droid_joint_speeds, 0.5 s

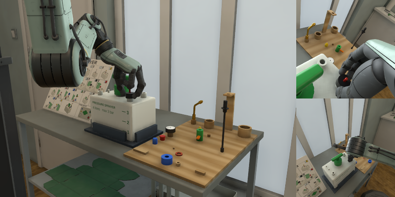R joints -96 5 106 -41 -111 100, 169 428 184, 4 17 -98, 97 -26 0, 27, tips 19 30 149, 31 76 151, 7 77 150, -13 52 68. Torso joints 813. Base. Camera 301 -458 385, -7 97 -24, 100 7 -1

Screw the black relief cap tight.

[0.14, -0.29, 0.33, 0.24, 0.60, -0.88, 0.70, 0.001, -0.005, 0.000, 0.000, 0.012, 0.001, 0.000, 0.015, 0.001, 0.000, -0.002, 0.004, 0.000, 0.000, 0.000, 0.000]
